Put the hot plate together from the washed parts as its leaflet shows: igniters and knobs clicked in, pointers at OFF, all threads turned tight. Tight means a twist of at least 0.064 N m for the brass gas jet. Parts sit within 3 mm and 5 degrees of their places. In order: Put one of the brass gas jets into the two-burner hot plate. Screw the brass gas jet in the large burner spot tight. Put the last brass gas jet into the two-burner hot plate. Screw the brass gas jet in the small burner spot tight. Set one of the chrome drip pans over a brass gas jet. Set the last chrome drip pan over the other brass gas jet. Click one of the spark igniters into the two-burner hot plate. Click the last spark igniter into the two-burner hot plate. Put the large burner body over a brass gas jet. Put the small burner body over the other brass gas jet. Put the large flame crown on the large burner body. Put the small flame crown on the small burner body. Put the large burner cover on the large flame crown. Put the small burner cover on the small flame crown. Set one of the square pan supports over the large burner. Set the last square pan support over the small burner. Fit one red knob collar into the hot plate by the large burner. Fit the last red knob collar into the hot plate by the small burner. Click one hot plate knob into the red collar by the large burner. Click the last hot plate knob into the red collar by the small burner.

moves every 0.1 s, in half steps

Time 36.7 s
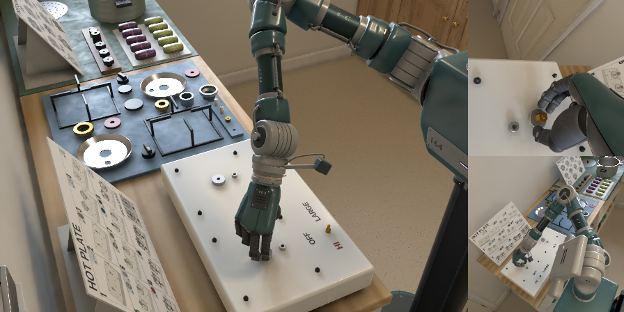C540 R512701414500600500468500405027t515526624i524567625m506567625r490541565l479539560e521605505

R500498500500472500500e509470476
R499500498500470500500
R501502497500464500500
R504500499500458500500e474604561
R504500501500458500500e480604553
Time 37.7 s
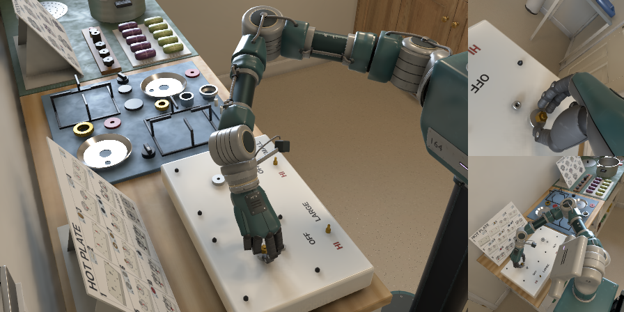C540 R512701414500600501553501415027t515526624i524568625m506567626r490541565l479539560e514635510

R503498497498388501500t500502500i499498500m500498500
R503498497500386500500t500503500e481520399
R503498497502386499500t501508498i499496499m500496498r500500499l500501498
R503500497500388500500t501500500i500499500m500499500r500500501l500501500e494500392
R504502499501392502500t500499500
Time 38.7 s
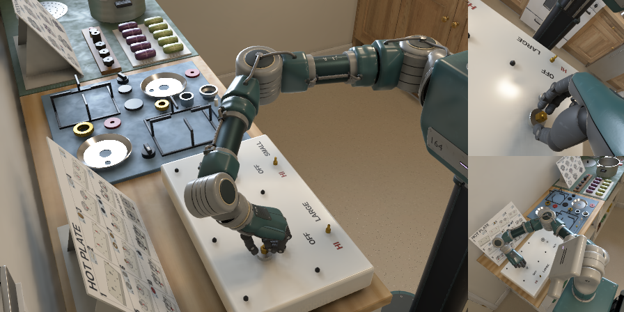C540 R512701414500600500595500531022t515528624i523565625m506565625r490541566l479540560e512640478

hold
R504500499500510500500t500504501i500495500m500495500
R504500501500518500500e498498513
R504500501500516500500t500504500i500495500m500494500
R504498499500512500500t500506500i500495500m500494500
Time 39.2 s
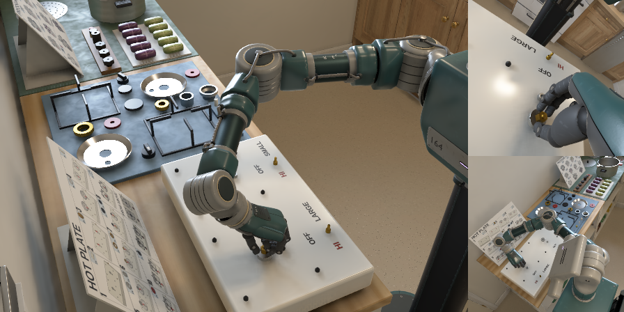C540 R512701414500600500597500523014t515532625i524561626m506560626r490541566l479540560e511640480

R504498499500510500500i500495500m500494500
R502498499500510500500t500505500i500499500m500494500
R502500499500512500500t500505498i499496498m500497498r500500499
R502500499500516500500t501511496i499494498m500496497r500500497l500500498
R502500499501530502500i499493498
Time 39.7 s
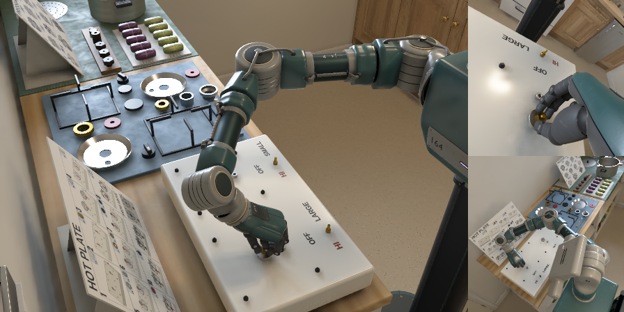C540 R512701414500600500599500512008t515535624i524559626m507557626r490541565l479540559e511640483

R502500499501548502500t502512496i499492498m499494497r500500497l501500497e499498540
R504500501500574500500r500500497
R503498501500598500500l501501498
R503498501500610500500t502513496i498492497r500500497l500500498
R504500501500610500500t503515495i497491497m500494498l500500498
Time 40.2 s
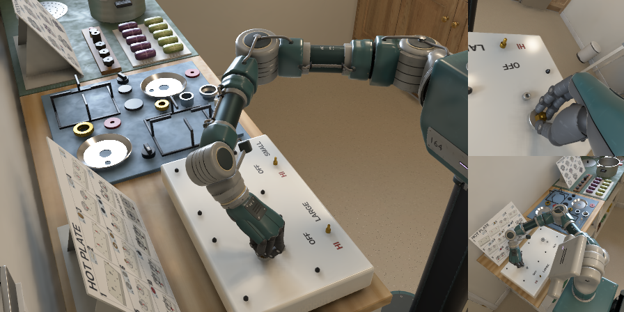C540 R512701414500600501583500444007t514535624i525558626m506555625r490541561l479540555e512640501

R504500501500604500500t503516494m500494497r500500497l500500498
R504498501501598502500l500501498e520440561
R504500501501584502500t504516495i498490496r499501497l500501498e517420532
R504500501499570503500l500501498
R504500501500560500500
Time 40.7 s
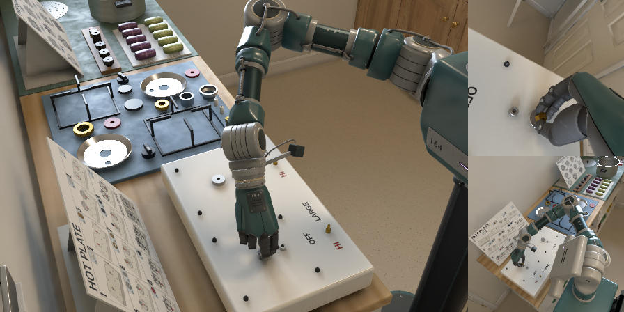C540 R512701414500600500516500401006t514535624i524558626m506555625r490541557l478541552e517627514

R504500501500558500500e508458498
R506500500503558501500r500502499l500501499e503484503
R508500499503558501500e498520507
R508500499501558502500e495550510
R508500499501562502500e492550501
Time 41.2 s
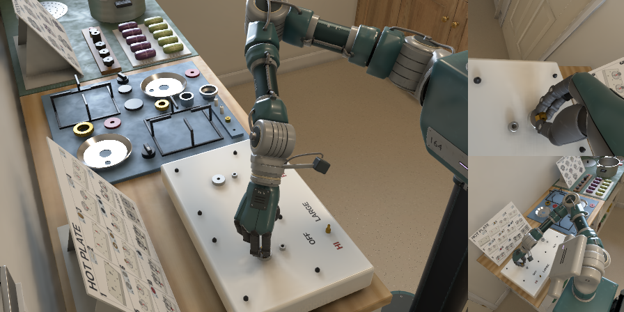C540 R512701414500600500469500405006t514536624i524558626m506556625r490543556l478542551e517627516

R506500500503576501500e487532479
R506500498503590501500
R505500496503600501500e478512425
R505500496503606501500
R505500496503610501500e482508388
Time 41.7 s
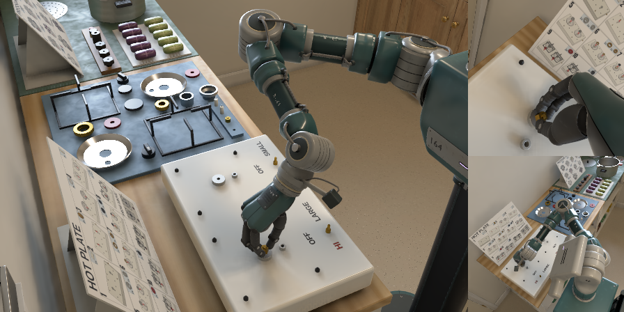C540 R512701414501600499411500453006t514536624i524559626m506556625r490543556l478542551e513632502

R505500496503612501500
R505500496503612501500e496502392
R503500497504612501500e507466388
R503498497504612501500e518436393
R503498497504612501500t504514496m500494498e524440406
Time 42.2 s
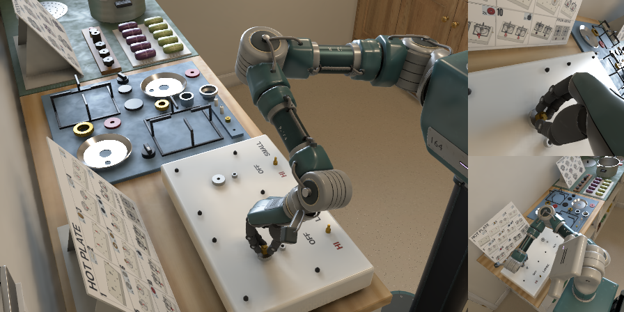C540 R512701414500600499419501558006t515536624i524559626m506556625r490543556l478542551e513627474

R501498497503578501500t502506498i499495498m500497499e519462441
Rt500499500i500501500m500501500
R502498499500500500500
R502498499500490500500t500499500i500502500m500502500
R501498497502488499500t500498500i500502500m500503500
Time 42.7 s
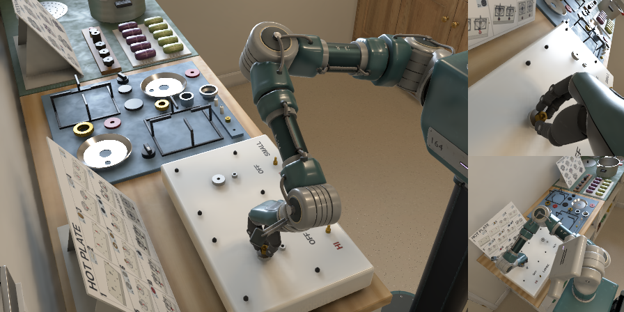C540 R512701414500600499441501581010t514534624i524560626m506557625r490543556l478542551e515622468

R504500499502490499500t500496500i500504500m500504500
R504500499501490502500t501492500i500507500m500511500r500498504l500498503
R502500499501486502500m500510500r500499504l501497505
R502498499500474500500m500506500r500498507l500499503
R504498501499456498500i499501500m500501500l501499505
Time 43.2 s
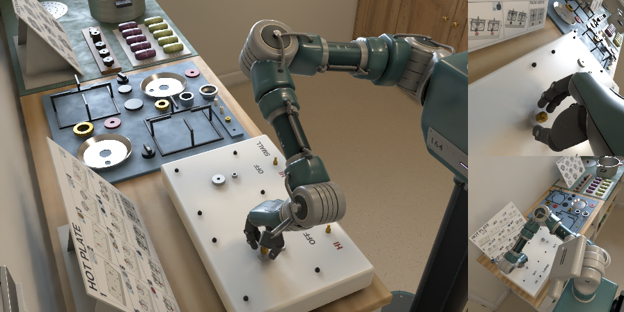C540 R512701414500600500430500571027t515526624i524568626m506569625r490541560l478540555e515621469

R503500501500430500500r500500503e498478539
R503500501500406500500r500500502l501499504
R503498501500392500500r500500502e498476578
R503498501497388499500
R504500499497388499500r500500501e504490602
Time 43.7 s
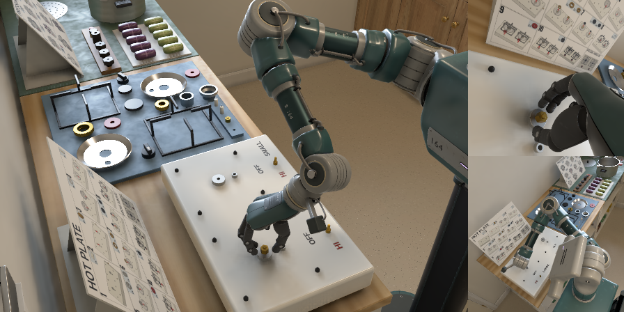C540 R512701414500600500400500496028t515525624i523568626m506568625r490541565l479539559e515616486

R504500499497390499500
R504498499498390501500e514496601
R503500501498392501500
R500498500497410499500e519480551
R499498498497438499500
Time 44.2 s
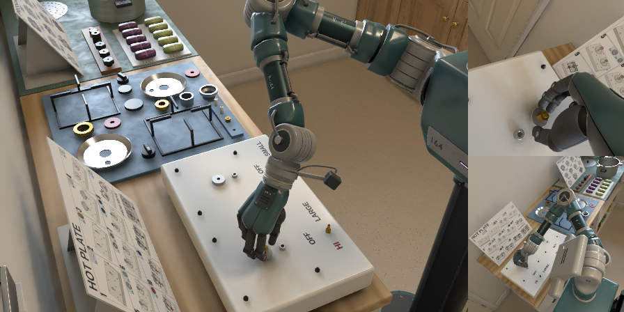C540 R513702415500600501445501417028t515525624i523568626m506568625r490541565l479539559e518613507

R501496496498456501500
R501498497500464500500
R502498499499464498500
R500498500499464498500
R499498498498464501500e501498497
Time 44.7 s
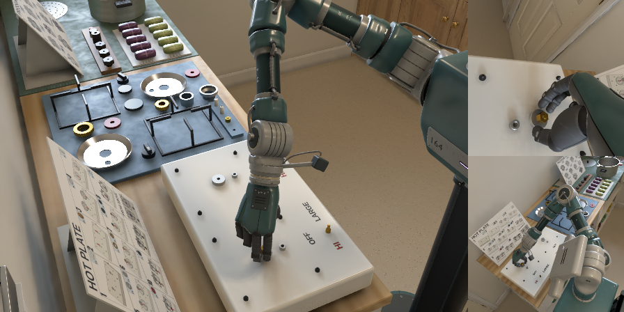C540 R512701414501600501479501402028t515525624i523568626m506568625r490541565l479539559e521604504

R501500497499464503500
R504502501500462500500
R503500501500460500500e480596547
R504500499500460500500
R504500499500458500500e488580521
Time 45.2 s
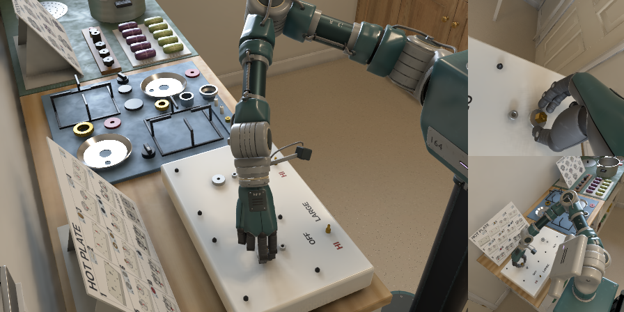C540 R512701414500600500509500400028t515525624i523568626m506568625r490541565l479539559e517621512

R505500496500440500500e486592502
R502500499500416500500
R500500500500400500500
R501498497498392501500t500501500i500498500
R505500496499388498500t500502500m500499500
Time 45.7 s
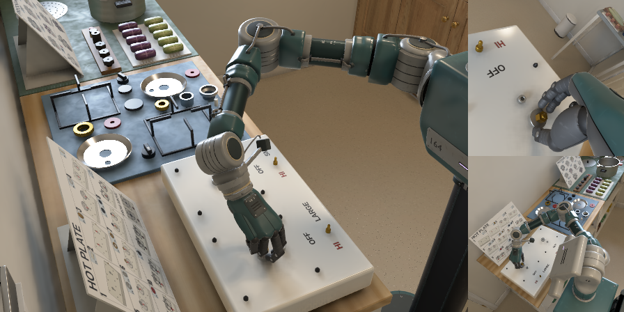C540 R512701414500600500570500429028t515525624i523568626m506568625r490541565l479539559e513638504

R503500497500386500500t500507499i500496499m500497499r500500499l500500499e485512396
R503498497501386502500t500502500i500499500m500498500r500500501l500500501
R503498497501388502500t500504499i500497499r500500501l500501500e499496393
R504500499503416501500t500498500i500501500m500499500l500500501
R502498499503460501500m500499500
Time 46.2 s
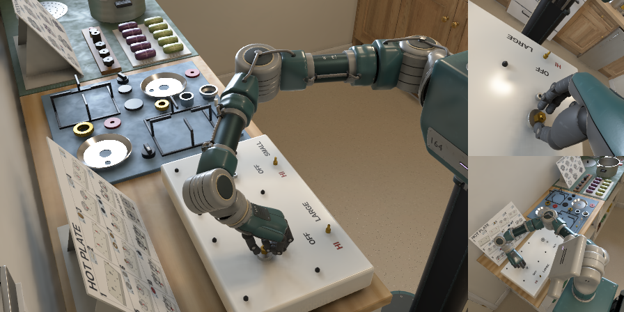C540 R512701413501600499597499525020t515530624i523564625m506566625r490541566l479539560e511640480

hold
hold
hold
R501500497501502502500t500504500i500496500m500496500
R499500498501506502500
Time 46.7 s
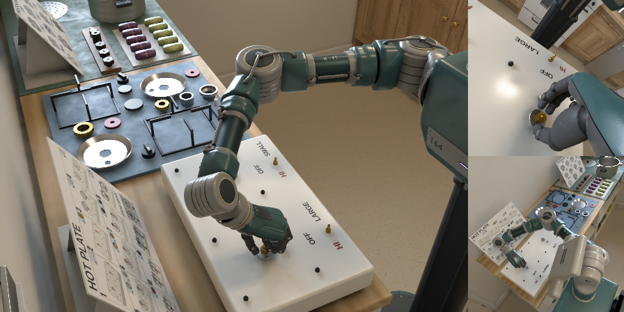C540 R512701414500600500596500529021t515529624i523565625m506565625r490541566l478539560e512640479

R500500500501510502500i500496500m500495500
R502500499500510500500t500503500i500496500m500495500
R504500499500510500500t500503500i500495500m500495500
R504500499500510500500t500503500i500501500m500495500
R502500499500512500500t500503501i500501500m500501500
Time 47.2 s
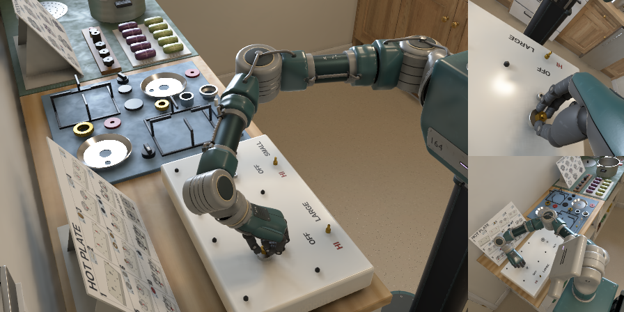C540 R512701414500600500598500520010t515534624i524560626m506558626r490541566l478539560e511640481

R502500499500516500500t500501499i500497499m500499499
R503500501500530500500t500505498i499493498m500497498r500500498l500500498
R503500501501548502500t501509497i499491498m500493498r500500497l501500497e498496539
R503500501501574502500t501509497i499493498m500495498
R503498501500598500500t502510497m500495498r500500497l501501497e504494589
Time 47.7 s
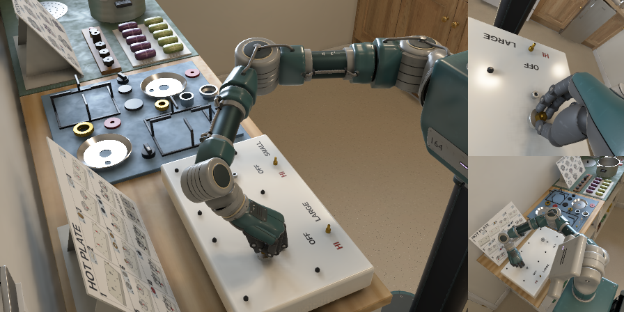C540 R512701414500600500600500492008t514535624i524559625m506557625r490541564l479539558e511640490

R503500501500610500500t503512496i498493498m500495498r500500497
R503500501500612500500t503514495m500494497l501500498
R503498501501612502500r500500497l500500498e521474590
R504500501501608502500i499492497l500500498e522444567
R504500501498590501500r500501497l500500498
